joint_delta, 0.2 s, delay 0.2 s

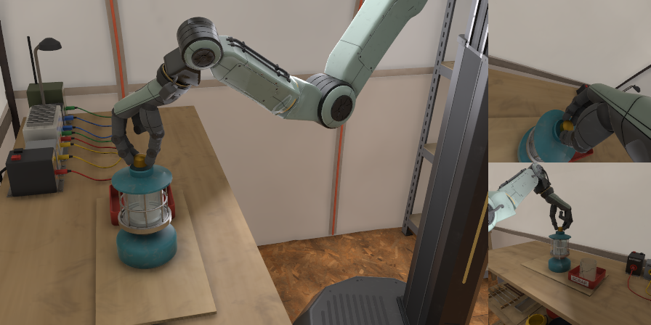R joints -35 31 93 -29 -99 43, 650 300 243, 0 1 -100, 95 -31 0, 19, tips 19 37 149, 31 74 150, 8 76 149, -14 52 68. Torso joints 655. Base. Camera 407 1183 698, 4 -89 -46, -100 -6 2

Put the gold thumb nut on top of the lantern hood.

R468575362392385777498t500501500i500500500m500500500r500500500 B500500500
